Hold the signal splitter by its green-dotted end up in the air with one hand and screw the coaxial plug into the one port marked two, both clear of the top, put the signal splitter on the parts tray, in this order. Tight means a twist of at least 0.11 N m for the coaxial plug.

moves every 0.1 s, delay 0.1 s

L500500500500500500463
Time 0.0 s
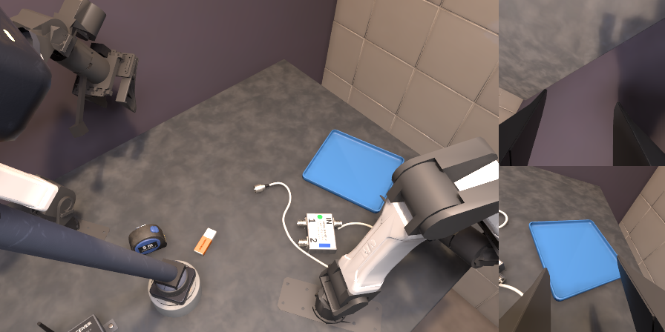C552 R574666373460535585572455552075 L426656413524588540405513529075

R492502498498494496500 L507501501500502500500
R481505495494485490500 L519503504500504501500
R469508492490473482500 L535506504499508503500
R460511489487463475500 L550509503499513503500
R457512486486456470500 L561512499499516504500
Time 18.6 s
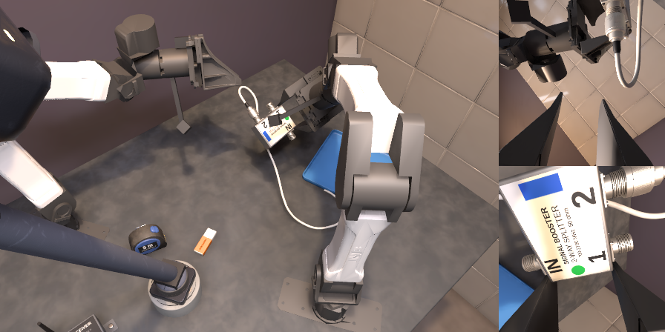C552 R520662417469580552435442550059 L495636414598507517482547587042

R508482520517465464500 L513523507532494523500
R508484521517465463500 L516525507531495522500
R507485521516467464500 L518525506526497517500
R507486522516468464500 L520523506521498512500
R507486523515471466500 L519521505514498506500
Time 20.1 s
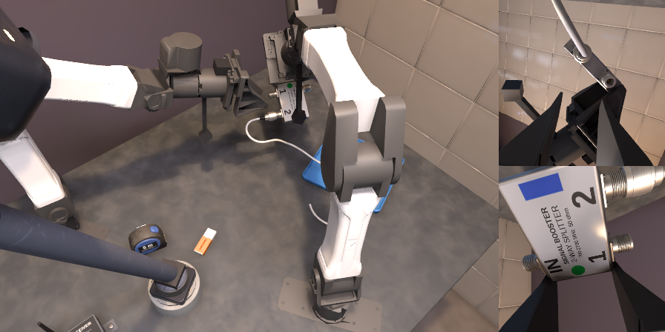C552 R520651431485575564402500478059 L507649414594524526472503596042

L502498502501500499500
L502498502501500498500
L506500502498499496500
L510502501495498493500
L514510499491498491500
L518515496485499489500
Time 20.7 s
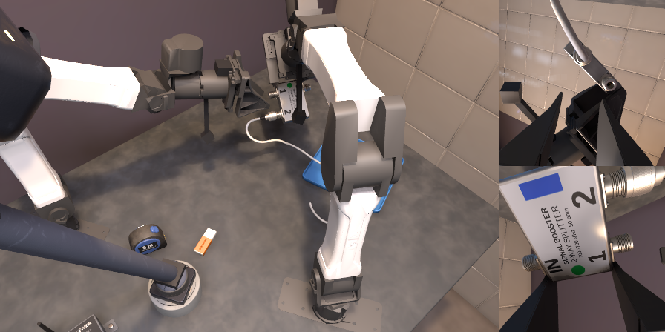C552 R520651431485575564403500478059 L508650414594523526472505596042

L519518493476500487500
L519517489465503485500
L515509487451504481500
L511498486439505478500
L507486488428505476500
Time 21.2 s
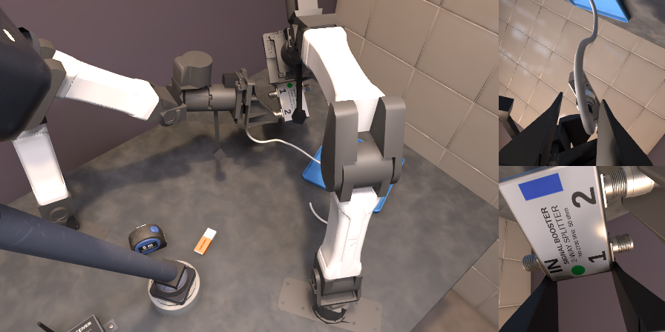C552 R520651431485575564403500478059 L514661413596519519474546585042

L504476490421505473500
L501472493417505472500
L498473496416505472500
L497476499422505474500
L497481500432503477500
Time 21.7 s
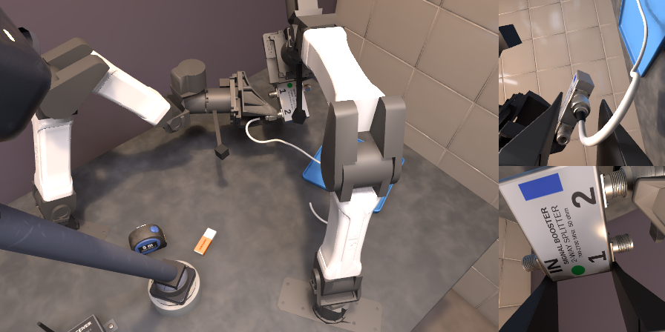C552 R520651431485575564403500478059 L514661413599506509492597522042

L499488501451501483500
L500496501470500489500
L501497502485499494500
hold
hold
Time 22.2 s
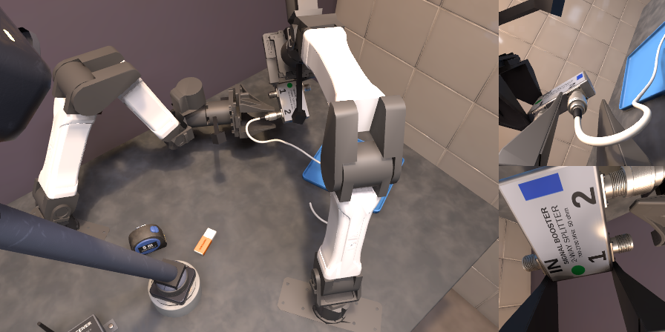C552 R520651431485575564403500478059 L514661413600496508506596472042

hold
L501496502
L501495502
L501496503499499500500
L501497503498499500460
L501500502499499501460
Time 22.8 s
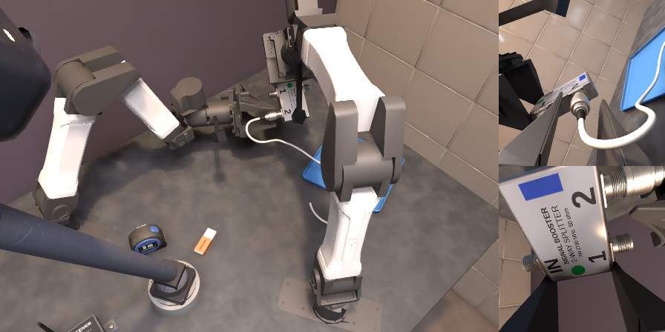C552 R520651431485575564403500478059 L515660414600495508507596472028

L501503501503499503472
L500510500513500507500
L499517500526501512500
L498523500545502518500
L496527500562503524500
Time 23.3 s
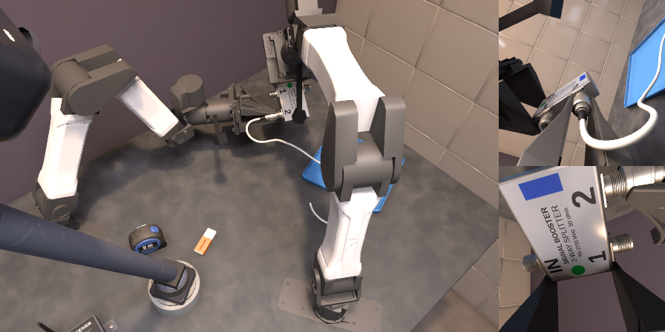C552 R520651431485575564403500477059 L514660414600497508504598483019

L494528502574503529500
L492527506581502531500
L491525511585500532500
L489521514586499532500
L488516517588498532500
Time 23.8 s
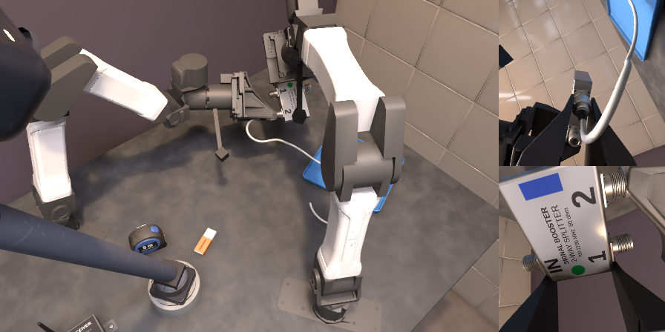C552 R520651431485575565403500477059 L514661413598515513480568570019

L488509520589497532500
L490499521590495529500
L492490521589494525500
L494484520588494523500
L495479518588494522500
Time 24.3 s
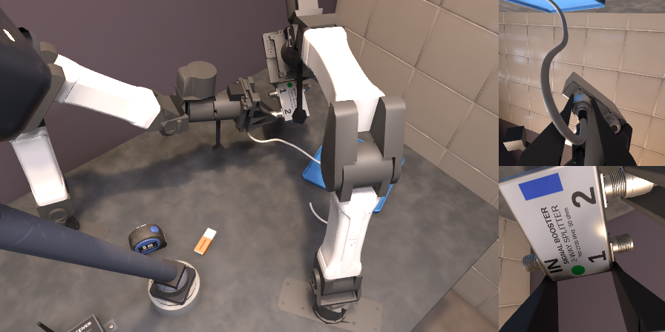C552 R520651431485575564403500477059 L513661414593520531473483595019

L497475514588494521500
L498470511589495519500
L498468507589495518500
L498466503587496518500
L499470499582497517500
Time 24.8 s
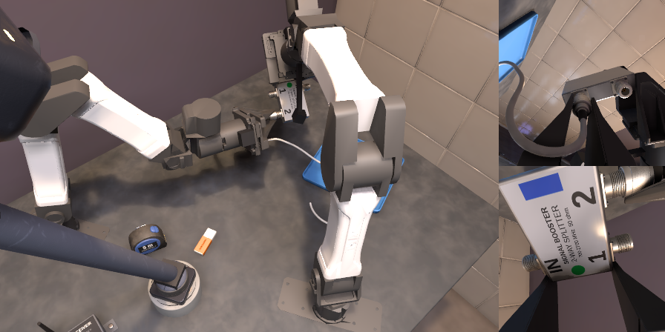C552 R520651431485575564403500477059 L513661415589509545489409539019

L499477497574498515500
L500487497555499511500
L501496497535501508500
L501499497
L501499498509502502500
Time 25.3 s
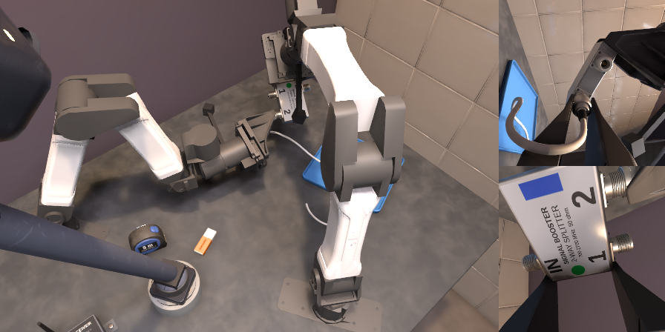C552 R520651431484575564403500477059 L514661415588494547508404474019

hold
hold
L502503498498501500523
L501507499491501499500
L500515500477500497500
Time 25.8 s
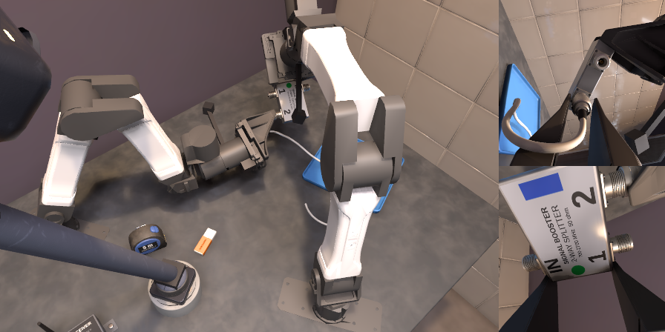C552 R520651431485575564403500477059 L514661414589494545508405470042

L498524502459498495500
L497529500441497491500
L496532498427496488500
L496531492417497486500
L496529486413498485500
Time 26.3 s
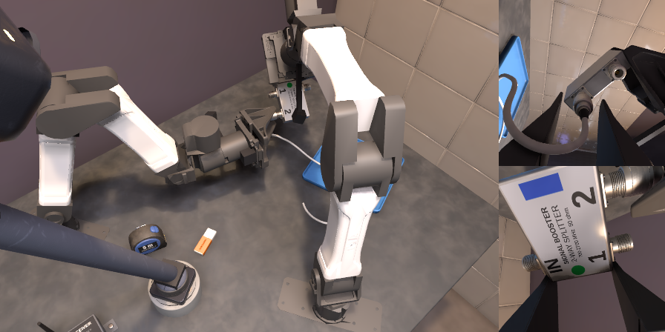C552 R520651431486575565403501477059 L514661415589503546495401515042

L498524482413500484500
L499520480415501485500
L500515478416502484500
L501509478416503483500
L502504478415503482500
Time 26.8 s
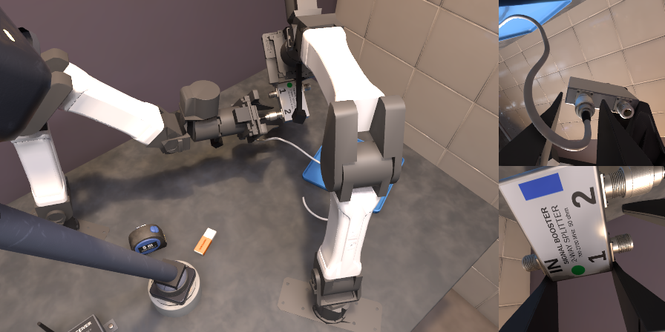C552 R520651431486575565403501477059 L514662414592518536475454586042

L503499479414503481500
L505489482416504479500
L506483486419505477500
L505479488421505476500
L505473491423505475500
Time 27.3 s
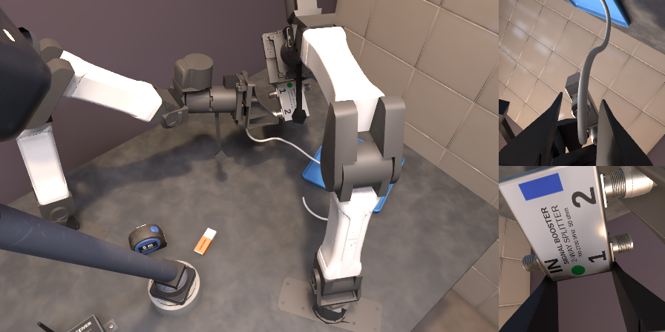C552 R520651431485575565403501477059 L514662413597518517476553581042

L503471493422505474500
L502472495422505473500
L499475497424505474500
L498479499429504476500
L498483501441503480500
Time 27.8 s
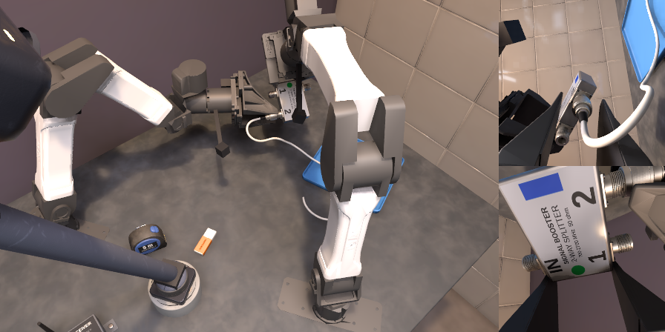C552 R520651431485575565403501477059 L515660413600504508495598517042

L499488501456501485460
L499498501479500493460
L500509500503499502463
L499518501529500511500
L497525501550501518500
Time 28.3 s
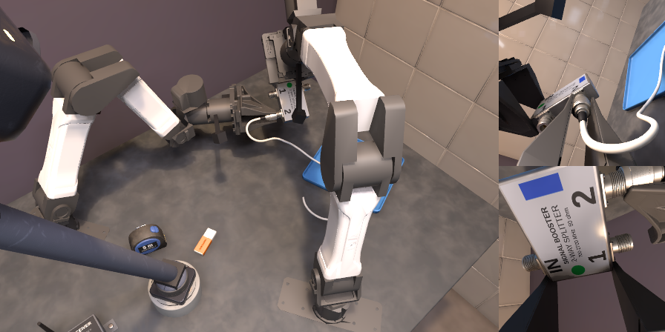C552 R520651431486575565403501477059 L515660414600496507505598481019

L495527503568501525500
L493527505578501529500
L492525508581500530500
L491522511581500529500
L490519514580499529500
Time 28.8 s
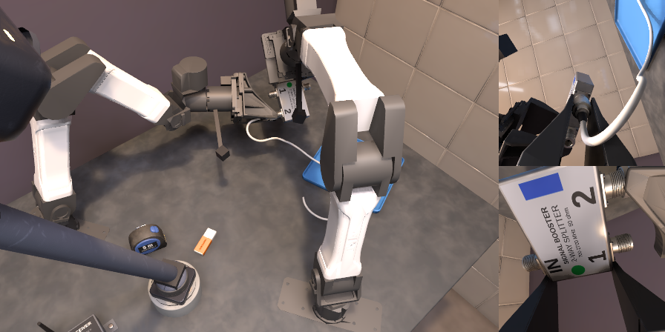C552 R520651432486575565403501477059 L514661413599511511485585551019

L489515516580498528500
L489510518582497528500
L490503519584497528500
L492494520584495525500
L494485519584495523500
